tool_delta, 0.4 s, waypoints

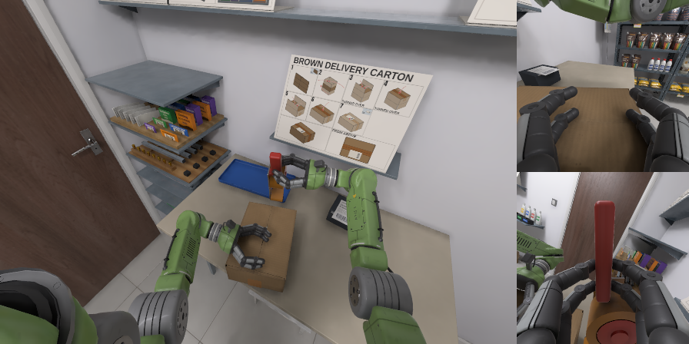R 63 457 505, -97 3 24, 21 -42 88, 15, tips 19 -14 146, 18 17 147, -18 16 146, -18 -16 146. L 15 649 329, 95 21 -25, -25 0 -97, 75, tips 19 46 147, 18 -45 146, -18 -45 146, -18 45 147. Base. Camera 789, 0 68 73, 100 0 0

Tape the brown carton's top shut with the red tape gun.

R502503504498502501485t500524488i500462478m500466481r500534481 L494501502500499500499t500500500i500500500m500493499r500497500 B500500500
